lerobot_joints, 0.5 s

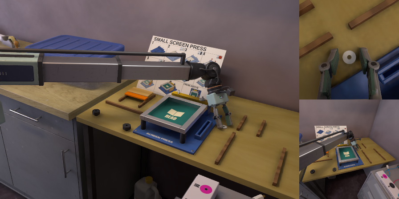R joints 46 86 260 261 -34 -78 -101, 666 -817 19, -29 -50 -82, -87 50 0, 40. Torso joints 681. Base. Camera -400 -1052 644, 78 44 -45, 51 -86 4
{"j1.pos": 45.9, "j2.pos": 86.2, "j3.pos": 259.7, "j4.pos": 261.1, "j5.pos": -34.4, "j6.pos": -77.7, "j7.pos": -101.3, "grip.pos": 42, "t1.pos": 681.1, "forward.pos": 0.0, "left.pos": 0.0, "turn_left.pos": 0.0}

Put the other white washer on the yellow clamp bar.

{"j1.pos": 45.9, "j2.pos": 86.1, "j3.pos": 259.8, "j4.pos": 261.2, "j5.pos": -34.4, "j6.pos": -77.7, "j7.pos": -101.3, "grip.pos": 0, "t1.pos": 681.1, "forward.pos": 0.0, "left.pos": -0.1, "turn_left.pos": 0.0}
